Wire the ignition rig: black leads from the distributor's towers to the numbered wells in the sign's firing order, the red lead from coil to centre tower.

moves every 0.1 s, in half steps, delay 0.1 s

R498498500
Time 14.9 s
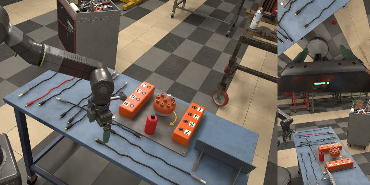C538 R484698427500600500552500415110e403595424

B499502499
B497508497
B494515494
B491523491
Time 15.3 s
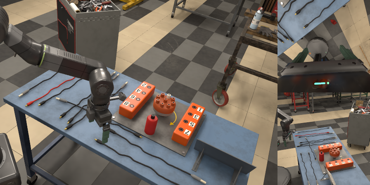C538 R483698428500600500552500414110e402595424

B489531489
B487538487
B484544484
B482549481
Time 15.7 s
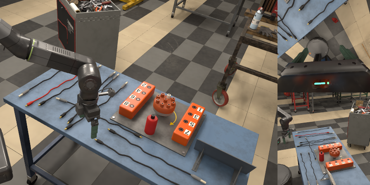C538 R471698433500600500549500413110e391595431

B481554480
B479558478
B478561477
B478563476
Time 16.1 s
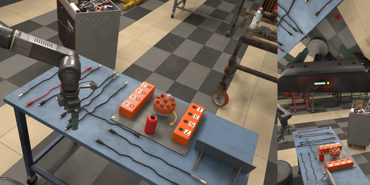C538 R452698442500600500543500410110e373595445

B477565476
B477566475
B477566476
B477564476
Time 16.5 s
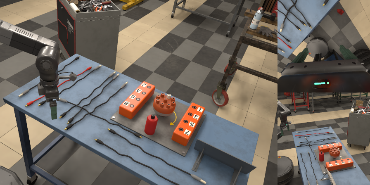C538 R431697455500600500536500407110e353595463

B478562477
B479559478
B480555479
B482550481
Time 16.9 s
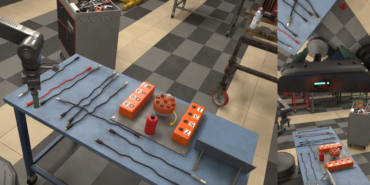C538 R412697468500600500529500404110e334595482

B484544483
B486538486
B488532488
B491525491
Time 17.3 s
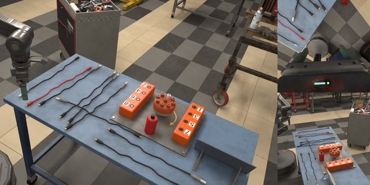C538 R399697478500600500525500403110e321595497

B494518493
B496510496
hold
hold
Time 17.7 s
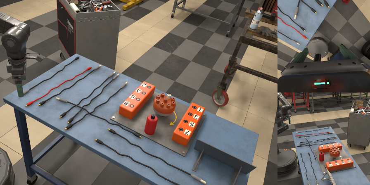C538 R395697482500600500523500403110e316595503

hold
hold
hold
hold
B501503498
